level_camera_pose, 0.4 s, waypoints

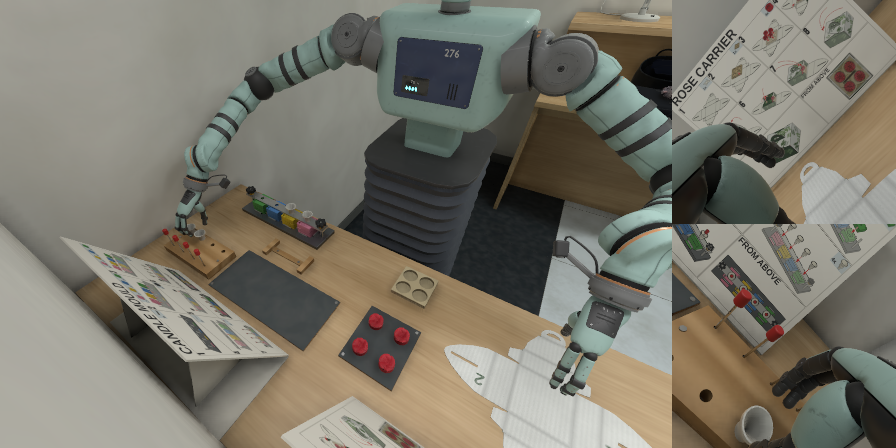R -429 596 653, 0 100 0, -58 0 -81, 40, tips 12 13 105, 20 66 105, 5 65 105. L 339 485 211, 0 100 0, 56 0 83, 81, tips 13 10 103, 18 -89 104, 3 -89 105. Base. Camera 1467, -2 67 74, 100 3 0
R393649413500600500442500419040t500500500i500500500m500500500 L585621303500600500556500583081t500500500i500500500m500500500 B500500500

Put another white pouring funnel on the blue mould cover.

R393652413500600499442499419039
